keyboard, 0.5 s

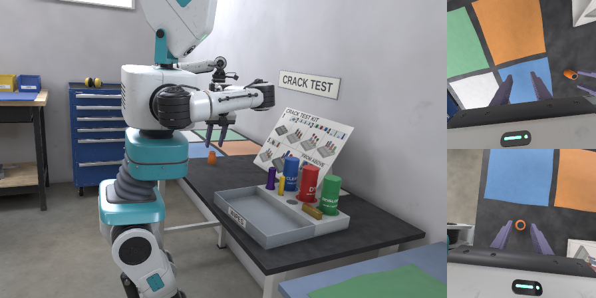R -13 395 1438, -13 93 33, 93 0 38, 51. L -12 310 1677, 0 100 0, 30 0 -95, 50. Base. Camera 489, 2 28 96, 100 -8 0

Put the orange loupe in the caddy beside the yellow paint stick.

R> f12 w1 x3
